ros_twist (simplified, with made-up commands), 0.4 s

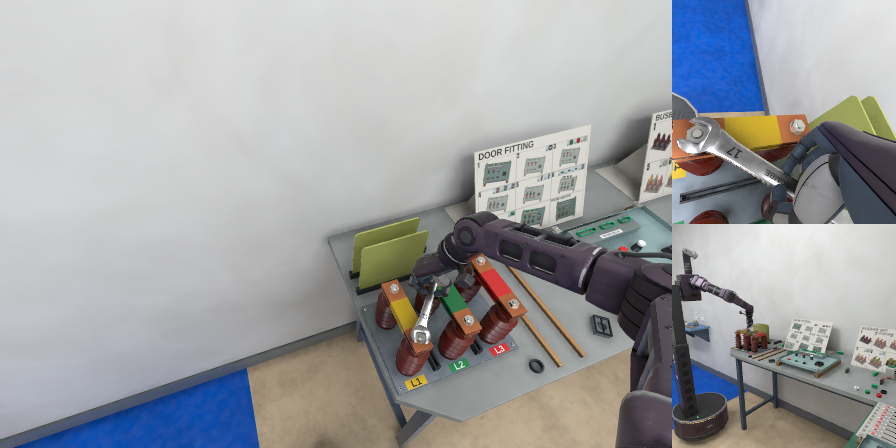R 446 -269 186, -28 -22 -94, 53 78 -34, 5, tips 14 26 91, 15 49 90, 5 38 53, -9 36 48, -18 32 46. Base. Head -9 49. Camera 130 -15 821, 65 -10 -75, -15 -99 0

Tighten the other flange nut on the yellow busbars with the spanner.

twist: {linear: {x: -0.028, y: -0.037, z: -0.001}, angular: {x: 0.00, y: 0.00, z: -0.51}}
gripper: {position: 0.000}
thumb: {thumb_x: 0.000, thumb_y: 0.000, thumb_z: 0.000}
index: {index_x: 0.000, index_y: 0.000, index_z: 0.000}
middle: {middle_x: 0.000, middle_y: 0.000, middle_z: 0.000}
ring: {ring_x: 0.000, ring_y: 0.000, ring_z: 0.000}
little: {little_x: 0.000, little_y: 0.000, little_z: 0.000}
cmd_vel: {linear: {x: 0.000, y: 0.000}, angular: {z: 0.000}}
head: {pan: 0.00, tilt: 0.00}
